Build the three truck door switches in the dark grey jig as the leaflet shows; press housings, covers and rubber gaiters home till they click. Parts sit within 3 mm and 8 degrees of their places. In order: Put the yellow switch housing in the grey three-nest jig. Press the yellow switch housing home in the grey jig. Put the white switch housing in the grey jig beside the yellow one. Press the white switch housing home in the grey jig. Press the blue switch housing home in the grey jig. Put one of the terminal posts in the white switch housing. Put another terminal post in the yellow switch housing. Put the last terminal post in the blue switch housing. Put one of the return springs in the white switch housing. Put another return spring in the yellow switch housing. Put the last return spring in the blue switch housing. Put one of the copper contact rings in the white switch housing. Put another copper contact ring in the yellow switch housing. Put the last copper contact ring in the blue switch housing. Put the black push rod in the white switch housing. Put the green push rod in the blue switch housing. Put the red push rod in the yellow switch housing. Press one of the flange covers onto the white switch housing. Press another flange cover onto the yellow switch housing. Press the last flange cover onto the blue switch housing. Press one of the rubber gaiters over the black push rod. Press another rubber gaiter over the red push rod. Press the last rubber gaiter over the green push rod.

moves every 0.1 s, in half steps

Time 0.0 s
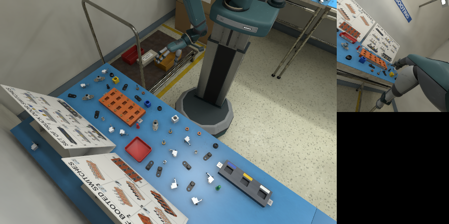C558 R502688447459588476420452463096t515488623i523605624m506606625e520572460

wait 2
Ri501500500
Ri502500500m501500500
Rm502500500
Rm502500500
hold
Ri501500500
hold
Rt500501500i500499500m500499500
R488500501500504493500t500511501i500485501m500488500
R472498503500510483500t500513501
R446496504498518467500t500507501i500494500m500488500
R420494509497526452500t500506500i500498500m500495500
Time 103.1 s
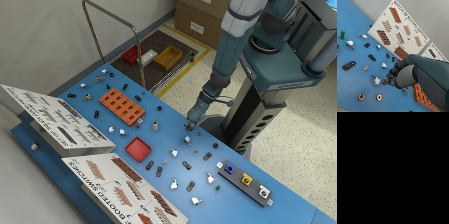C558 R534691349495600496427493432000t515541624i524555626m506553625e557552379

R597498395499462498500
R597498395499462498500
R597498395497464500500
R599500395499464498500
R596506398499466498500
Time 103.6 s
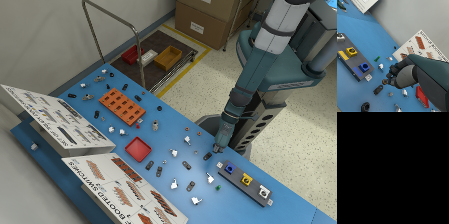C558 R558691323497600494454493411000t515541624i524555626m506553625e574553366

R591512404499470498500
R567522429499478498500
R543528457499488498500
R522520479499494498500
hold
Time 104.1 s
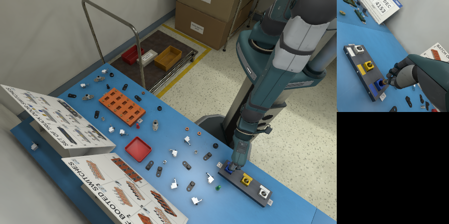C558 R570696310498600494467493406000t515541624i524555626m506553625e583558357

R503500498
hold
R500502500498500501500
R501512504492498503500
R503522508488498507500
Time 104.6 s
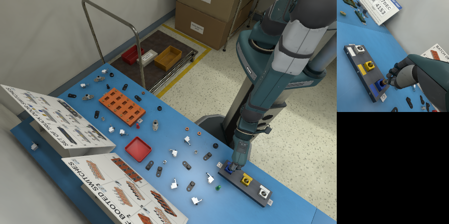C558 R571697311496599490468489406000t515541624i524555626m506553625e582560356

R502526506489498505500
R501526502
R501530502
R500530500
R500520500
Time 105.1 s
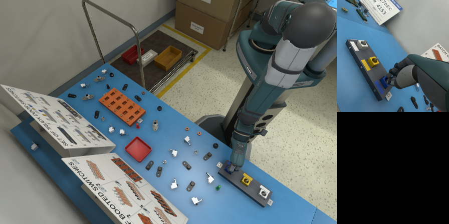C558 R571705311495599487469486406000t515541624i524555626m506553625e581568350

hold
hold
hold
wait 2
Rt501497500i500502500m500503500
Rt501491500i500508500m500509500
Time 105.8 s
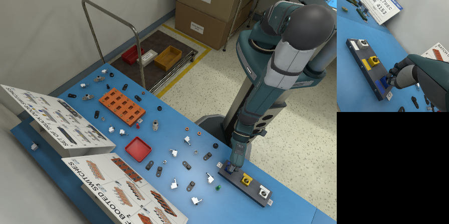C558 R571705311495599487469486406000t515541624i524555626m506553625e581569350

Rt500487500i500511500m500513500
Rt500488500i500510500m500512500
Rt500493500i500507500m500508500
Ri500502500m500503500
Rm500500501
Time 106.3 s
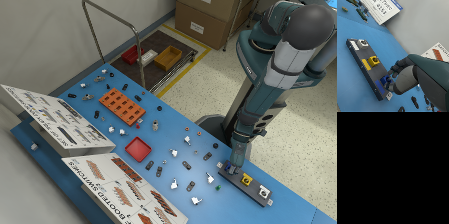C558 R571705311495599487469486406025t515527624i524567626m506568625e581569350

R500498500m500499500
R500484500
R497468502
R489462508500504500500
R475468516502508499500
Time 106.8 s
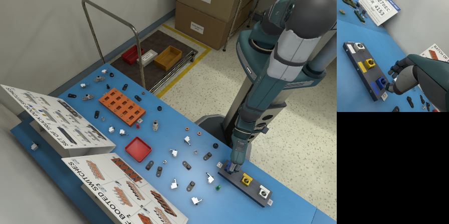C558 R569699312495599487467485407025t515527624i524567626m506567625e581564353

R448482530503516498500
R424496545505522496500
R406504554505528496500
R399506559505530496500
R402506556506528498500
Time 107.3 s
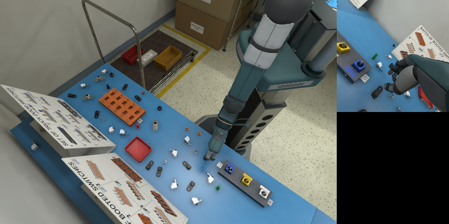C558 R548698324496600492446491416025t515527624i524567626m506567625e569561361

R413508551506524498500
R437518536503518498500
R465524520
R484516509501504502500
hold
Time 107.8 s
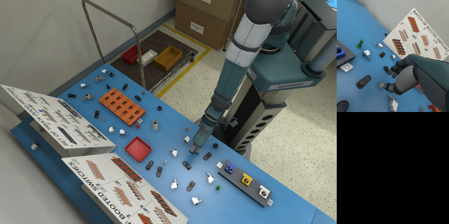C558 R537702330496600494437493423025t515527624i524567626m506567625e560564365

R498500504
hold
R500500500500500500500
hold
hold
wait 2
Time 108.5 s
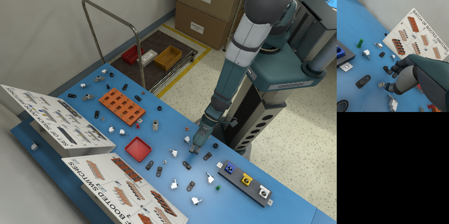C558 R537702331496600494437493423025t515527624i524567626m506567625e560564365

R501522502
R500544503
R500550503
R500544500
R501528502
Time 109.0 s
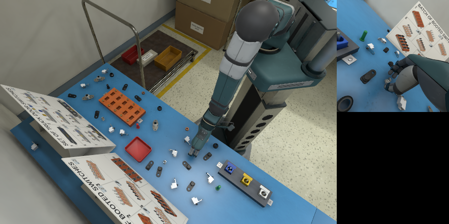C558 R537713331496600495437493423025t515527624i524567626m506567625e556573361

hold
hold
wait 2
Rt500504500i500494500m500496500
hold
Rt500504500i500494500m500496500
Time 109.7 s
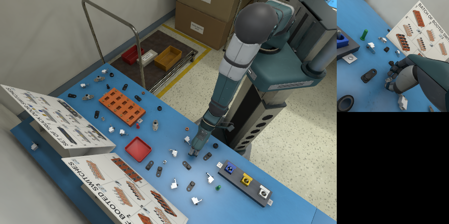C558 R537713331496600494437493423018t515530624i524562626m506564625e556574361

Rt500504500i500494500m500495500
Ri500494500
Rt500504500i500494500m500495500
Rt500504500i500494499m500495500
Rt500504500i500494499m500495500
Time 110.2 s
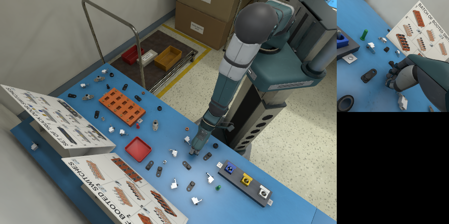C558 R537713331496600494437493423006t516534625i524554626m506557626e556574361

Rt500501500i499499500m500500499
R500500500t500503499i499499500m500500499
R500498500
R500482500
R500462500
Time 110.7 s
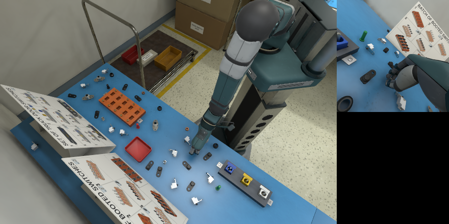C558 R537710331496600495437493423005t515535624i524553626m506558625e557573361

R500448500
R505444496
R524448482500492500500
R548456465500484500500
R576470445500476500500
